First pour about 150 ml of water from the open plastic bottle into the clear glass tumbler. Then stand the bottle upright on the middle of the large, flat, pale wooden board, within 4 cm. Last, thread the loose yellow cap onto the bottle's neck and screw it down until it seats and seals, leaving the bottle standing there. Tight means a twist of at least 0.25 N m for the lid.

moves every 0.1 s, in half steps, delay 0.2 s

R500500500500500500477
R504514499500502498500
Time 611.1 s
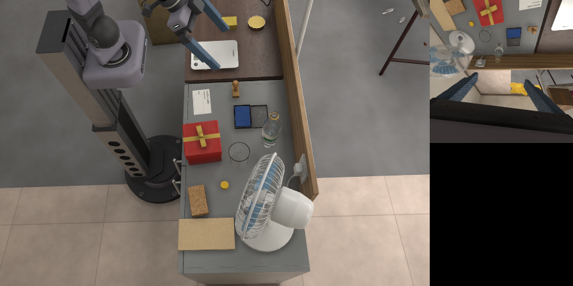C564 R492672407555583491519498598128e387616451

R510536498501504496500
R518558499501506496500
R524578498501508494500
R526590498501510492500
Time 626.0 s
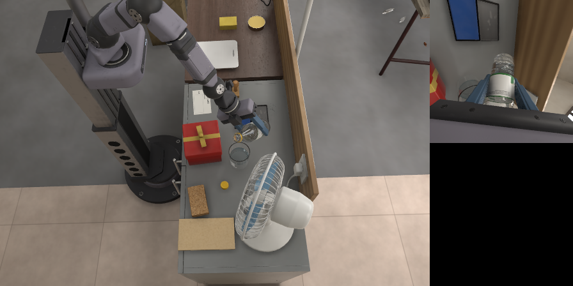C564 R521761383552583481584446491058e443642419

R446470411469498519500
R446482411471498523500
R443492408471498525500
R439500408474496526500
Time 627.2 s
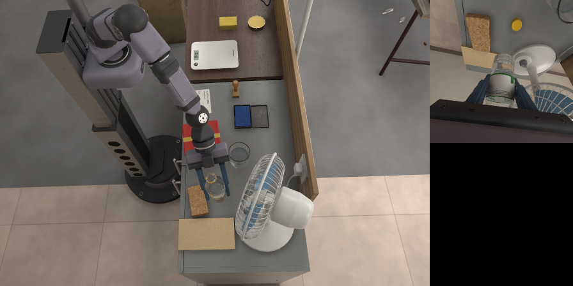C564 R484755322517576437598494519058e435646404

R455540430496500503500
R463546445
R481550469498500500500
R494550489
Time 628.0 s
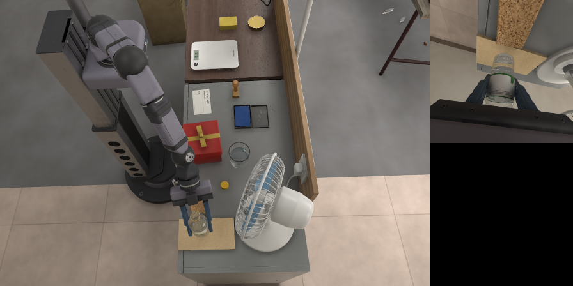C564 R470773300513573433598500520058e432664389

hold
hold
R500502500
R500506500
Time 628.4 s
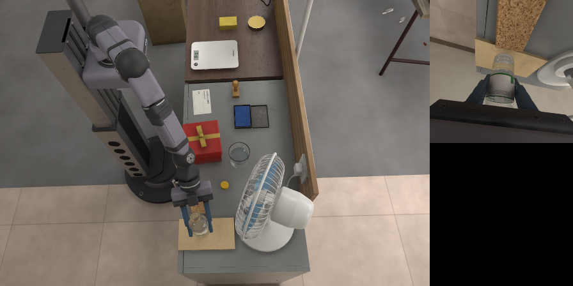C564 R470775300513573433598500520058e432666389

R500508500
R500500500
hold
hold
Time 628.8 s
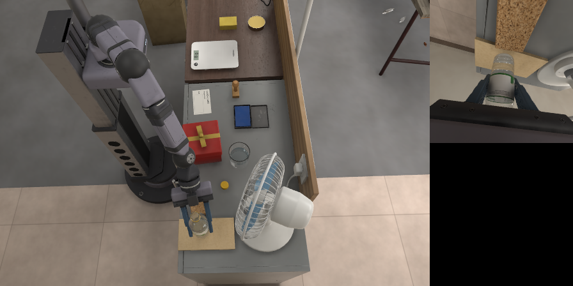C564 R470776300513573433598500520058e433666388

hold
hold
hold
R500500502500500500530
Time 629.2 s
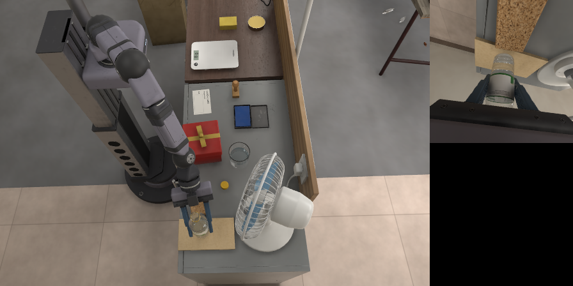C564 R470776300513573433598500520058e432666388

hold
hold
hold
R499496504
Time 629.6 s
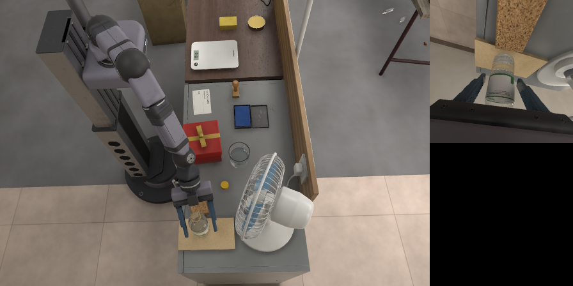C564 R470776300513573433598500520088e433666388

R495478519
R492456540500498500500
R487434561501494504500
R485424571500486512500
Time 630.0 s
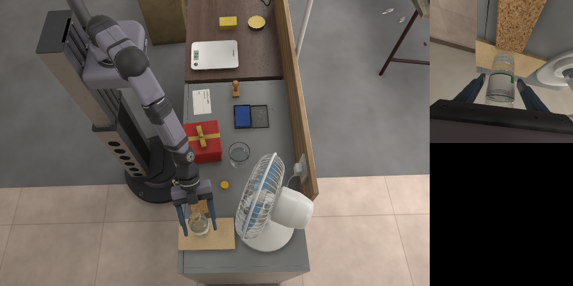C564 R470774302513573433598500520088e432663389

R485432569500466524500
R485446561500448536500
R493456548498440541500
R502464538496438539500
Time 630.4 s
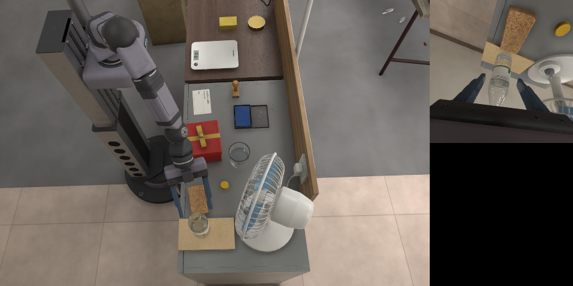C564 R467759316516574435594509533088e428645399

R507470531494438537500
R510474527493438535500
R513478520493436533500
R517484516491436532500
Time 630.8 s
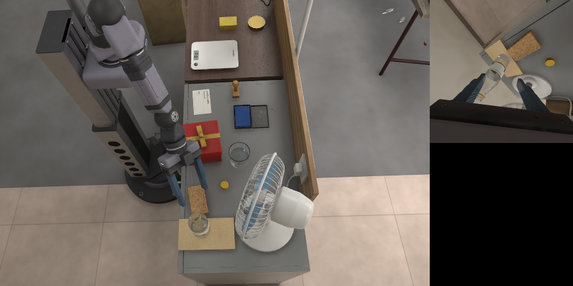C564 R467750325522577441563535570088e423636406

R518486513490436530500
R518490511490436528500
R515492506489446522500
R515496504490456516500
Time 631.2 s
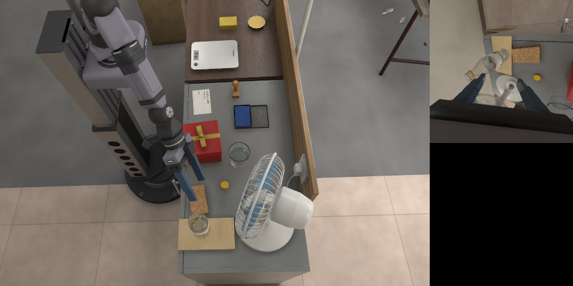C564 R470746329531580448513550586088e419632408

R513498504490458514500
R515500506488450516500
R517500505485440519500
R517502505481434519500
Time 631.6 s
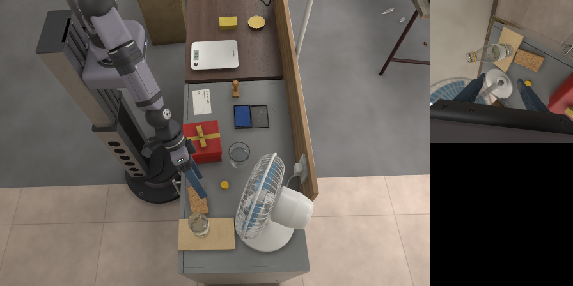C564 R473745330536582455474555579088e418632407

R517506507480432517500
R516508510480432517500
R514510510480430515500
R514512510478432514500
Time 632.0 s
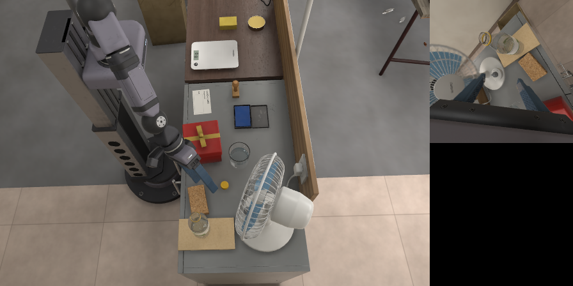C564 R477745332545582464434558549088e418634404

R512514510478432512500
R512518512478432512500
R510518511475432510500
R510520513475432508500
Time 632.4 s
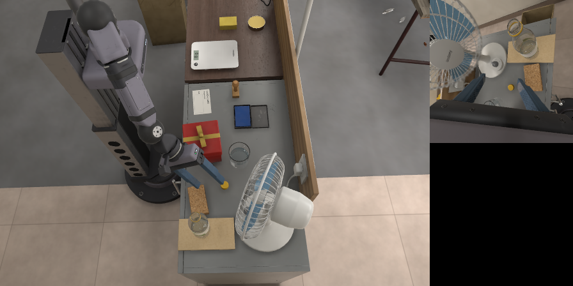C564 R480748334552582477416554499088e417637400

R508520515475432508500
R508522515475434508500
R506524515475434508500
R506526515475432506500
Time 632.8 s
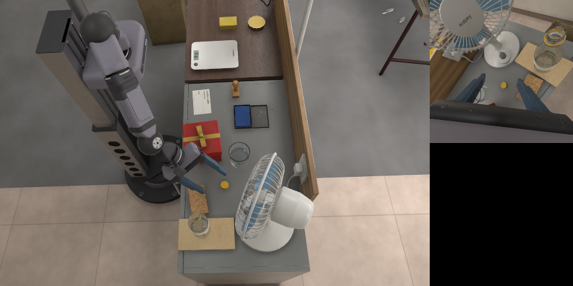C564 R482752337556582490427543447088e418642395

R504528515475432506500
R504530514475434506500
R506532513475434506500
R506538515476434504500
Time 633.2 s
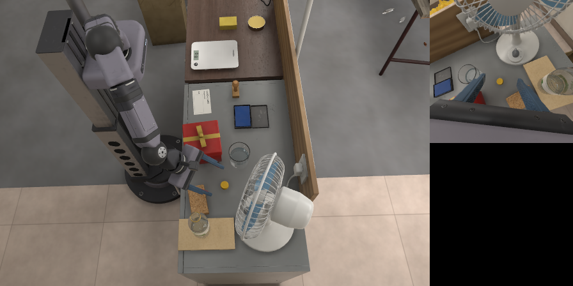C564 R483758340554584502463526411088e420649391

R506542515476436504500
R508548513478444503500
R510552511483456505500
R511554508490474504500
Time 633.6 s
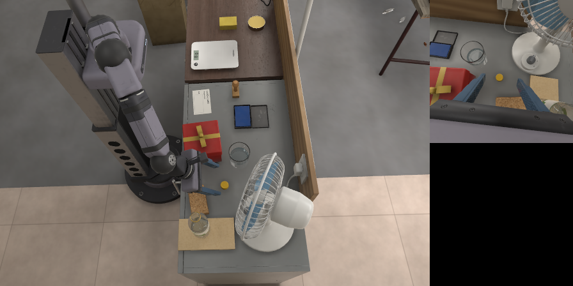C564 R485766344547587512511508401088e423657388

R511550504
R506532501
R502510500
hold
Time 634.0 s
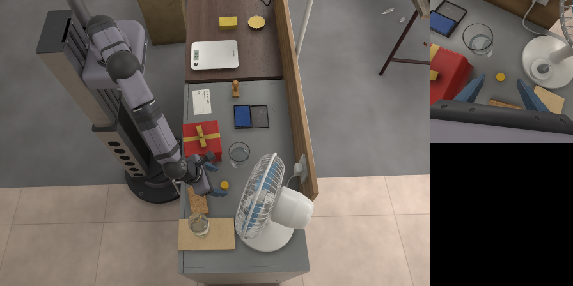C564 R487778346542589515533501406088e427666386

R500500500
R500502500500500500462
R505512503
R511526504500500498500
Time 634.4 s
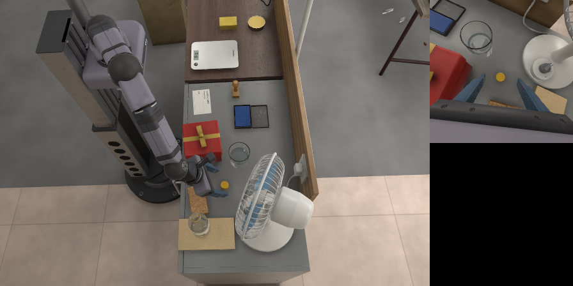C564 R487779346543589515532500405088e428666385

R515534506
R513534506
R509528505
R507522503
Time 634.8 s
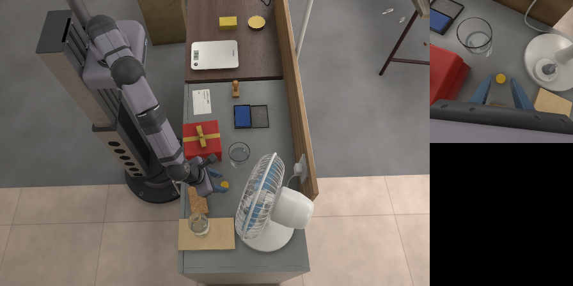C564 R489784346543589515533500405050e429670385

R504514501
hold
hold
R500500500
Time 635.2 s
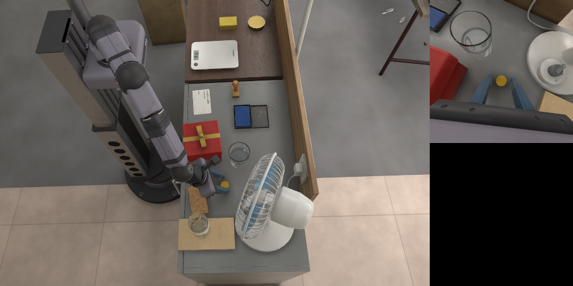C564 R491789347543589515533500405050e431674384

R502504500
R502508502498502502500
R505508503
R507508503
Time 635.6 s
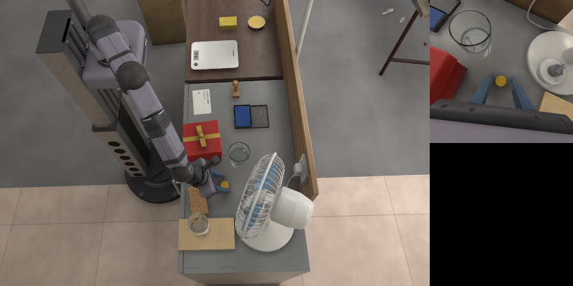C564 R491789347544589515533500405050e431675384

R507508503
R500500500
hold
hold
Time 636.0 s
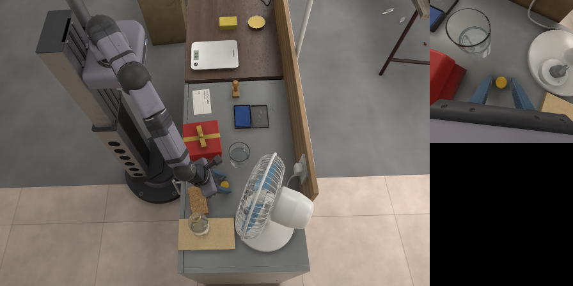C564 R492791348543589514532500405050e432675385

hold
hold
hold
R500500500500500500460
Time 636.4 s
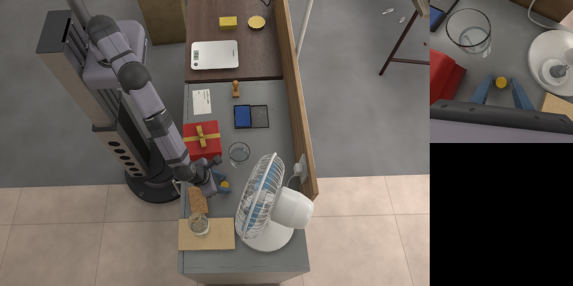C564 R492791348543589514532500405050e432675385

R500500500500500500460
R500500500500500500465
hold
hold
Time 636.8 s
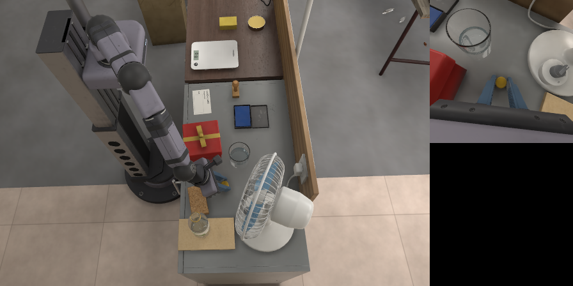C564 R492791348543589514532500405031e432675385

R500486500
R500464500
R497440494
R490420487502504500500
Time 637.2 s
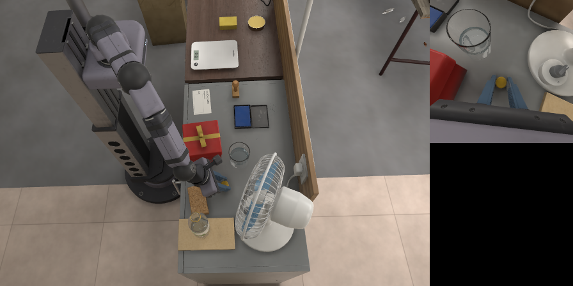C564 R492790348543589514532500405031e431674385

R481410481502508502500
R476406473502510502500
R470406466502512502500
R466410463502514500500
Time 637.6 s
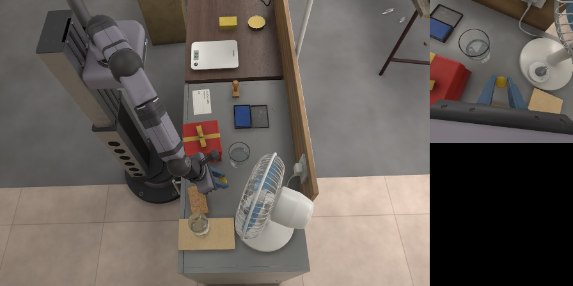C564 R490773345543589513528500404031e428662387

R463412459502516500500
R463414457504516499500
R462416453502516502500
R462418449502516502500
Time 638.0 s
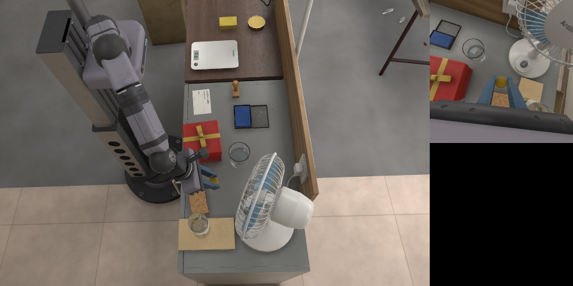C564 R482753337544589509518501402031e421652390

R461422445500518500500
R460428437500520498500
R463442431498520500500
R468462426498520500500
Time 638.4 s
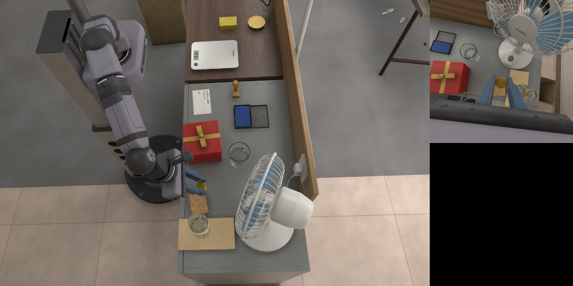C564 R474735326545589505505503400031e415648390

R481490430498518498500
R497514440498516498500
R510526460496510501500
R519526481
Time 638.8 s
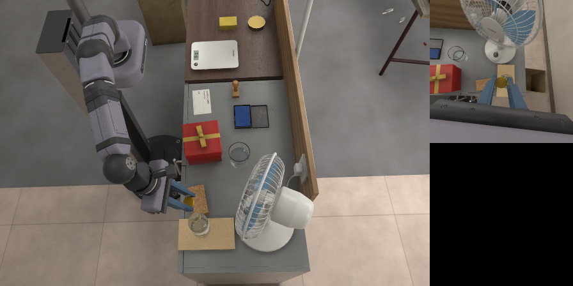C564 R467726310545589497490502401031e412654385

R517518495
R508508499
hold
hold
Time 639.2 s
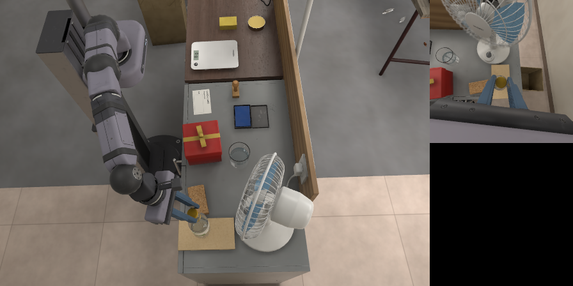C564 R470731305545589494486500401030e414662381

R500500500499500496500
R498504500498500484500
R494508501495500470500
R492510501494500462500
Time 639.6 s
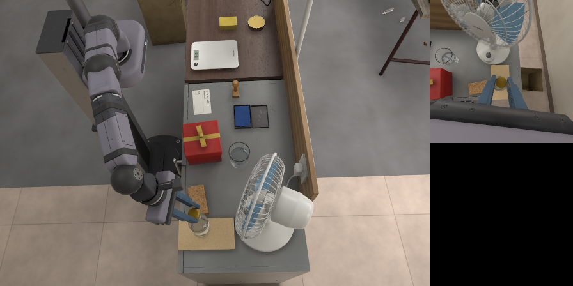C564 R471731305546589493486500401030e414662381

R496510499492500465500
R504506497495500479500
R508502499
R510502500501500506500
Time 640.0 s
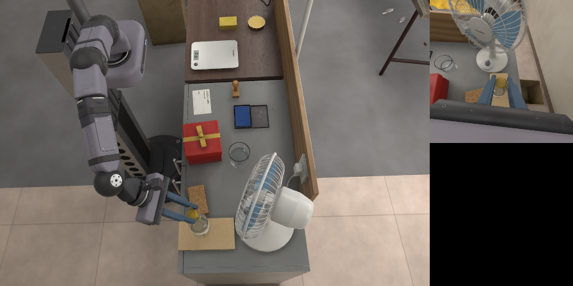C564 R469733305566575490486500401030e407656382

R508502499502500512500
R504502499504500514500
R502502500504500514500
R502504500502500516500
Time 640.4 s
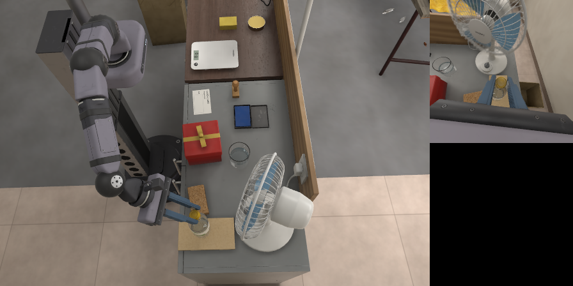C564 R471734304565575490486499401030e408657382

R502504500502500516500
R502502500502500516500
R500504500502500516500
R500504500502500514500
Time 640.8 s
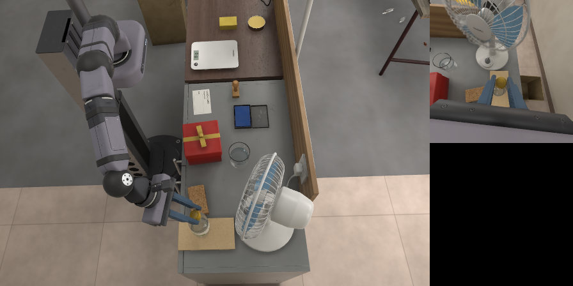C564 R472734304556582492486500401030e411659382

R500504502502500512500
R498504500502500510500
R496504501
R498506500
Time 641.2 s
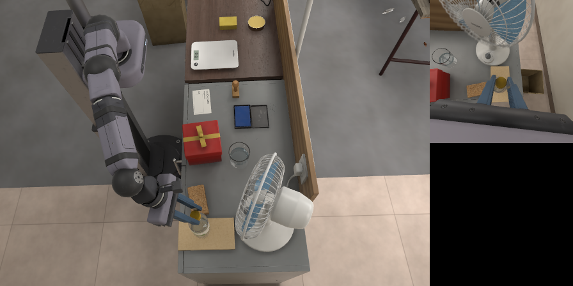C564 R472735305547588493486500401030e414663381

hold
hold
R500504500
R500508500
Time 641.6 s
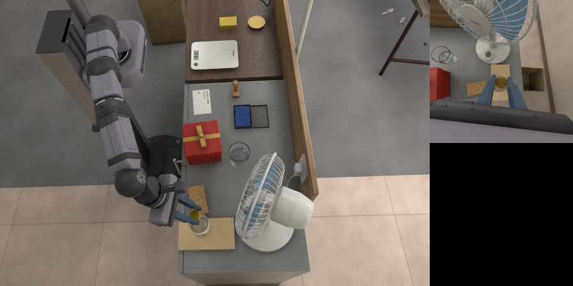C564 R471736305545589494486500401030e415664381

R500514500
R500518500
hold
R500518498
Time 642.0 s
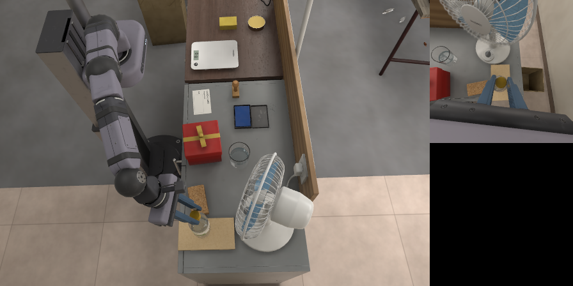C564 R471736305545589493486500401030e415664381

hold
hold
R500524500500504502500
R500528500500508502500
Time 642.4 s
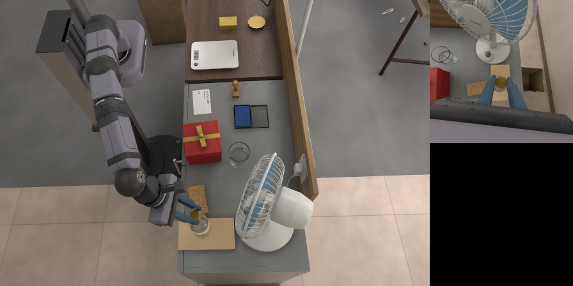C564 R471736305545589493486500401030e415664381

R500534500500512502500
R500538500500518502500
R500538500502524502500
R500538498502528502500
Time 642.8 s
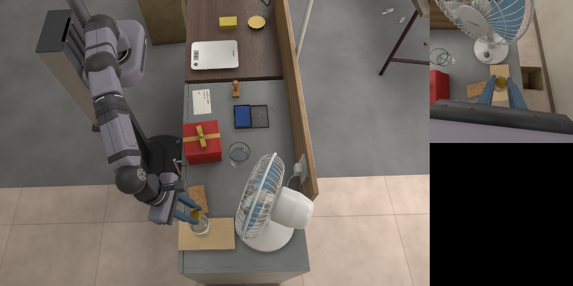C564 R471736305545589490480499402031e415661382

R500538498503528504500
R498538500503528504500
R498538500503530504500
R498538500505530503500
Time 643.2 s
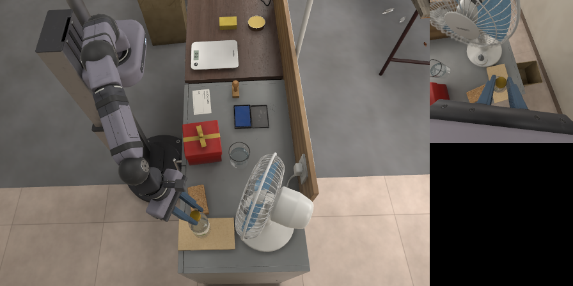C564 R471736304543588481462499408031e415654386

R498538500505528503500
R498538500505528503500
R498538500505530503500
R498538502505530503500
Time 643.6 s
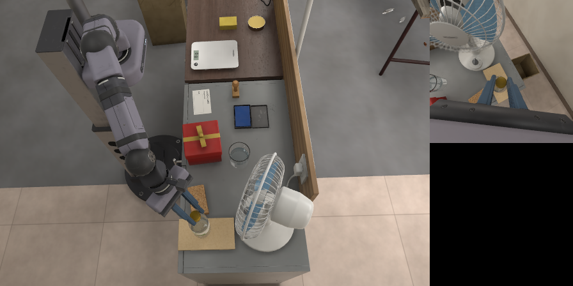C564 R471736304538588473442500418031e417649389

R498538502505530503500
R498538502505528503500
R498538502505526503500
R498538502504522501500
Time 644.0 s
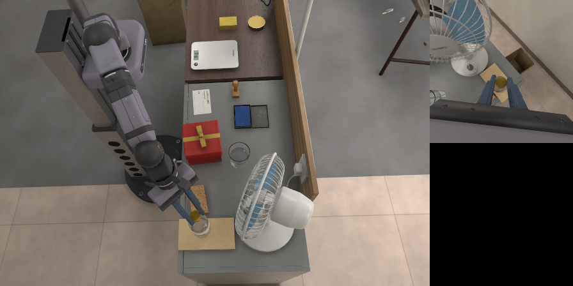C564 R471736303531588465426500433031e419647392

R498538502504516501500
R498538502507510503500
hold
hold
